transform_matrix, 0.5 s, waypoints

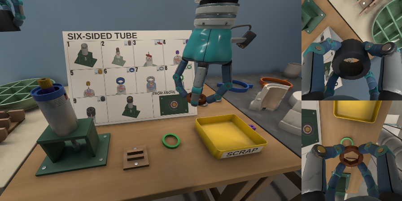R 359 -186 155, -1 0 -100, -74 67 1, 37, tips 0 -26 123, 25 0 122, 0 25 123, -26 0 123. L 593 221 292, -1 0 -100, 3 100 0, 51, tips 0 31 122, 32 0 122, 0 -33 122, -32 0 122. Base. Head -16 32. Camera 163 -25 290, 81 -23 -53, -28 -96 0
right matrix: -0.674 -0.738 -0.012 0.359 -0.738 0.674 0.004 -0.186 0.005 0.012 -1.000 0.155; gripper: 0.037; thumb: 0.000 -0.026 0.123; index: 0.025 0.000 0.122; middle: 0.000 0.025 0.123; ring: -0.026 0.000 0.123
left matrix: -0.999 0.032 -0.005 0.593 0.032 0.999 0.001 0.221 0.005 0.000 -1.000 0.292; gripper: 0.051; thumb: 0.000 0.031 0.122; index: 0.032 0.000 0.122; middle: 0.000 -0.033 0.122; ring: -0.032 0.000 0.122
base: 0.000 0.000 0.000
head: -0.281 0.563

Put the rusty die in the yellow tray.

right matrix: -0.674 -0.739 -0.013 0.340 -0.739 0.674 0.004 -0.306 0.006 0.012 -1.000 0.098; gripper: 0.023; thumb: 0.000 -0.015 0.119; index: 0.011 0.000 0.117; middle: -0.001 0.010 0.117; ring: -0.012 0.000 0.117
left matrix: -0.999 0.032 -0.005 0.593 0.032 0.999 0.001 0.221 0.005 0.001 -1.000 0.292; gripper: 0.036; thumb: 0.000 -0.003 0.105; index: -0.014 -0.001 0.089; middle: 0.002 0.014 0.088; ring: 0.013 -0.002 0.091
